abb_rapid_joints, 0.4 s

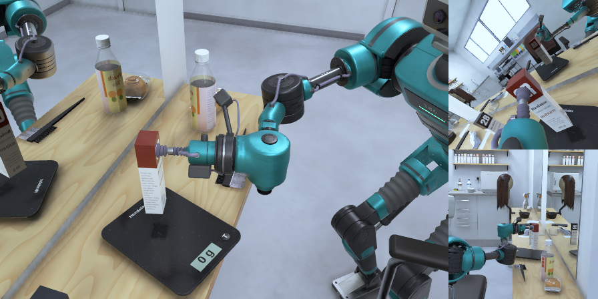R joints 118 6 -83 62 -11 -86 -63, 726 -76 190, 86 -51 0, -45 -76 -47, 0. Torso joints 225. Camera 868 432 605, -36 -69 -62, -89 46 1
MoveAbsJ [117.8,6.2,-83.4,62.4,-10.9,-86.3,-62.5], vmax, fine, tool0;
g_MoveTo 0.0;
Set_torso [224.9];

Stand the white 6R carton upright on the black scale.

MoveAbsJ [116.0,-0.5,-85.4,54.0,-12.1,-87.6,-59.0], vmax, fine, tool0;
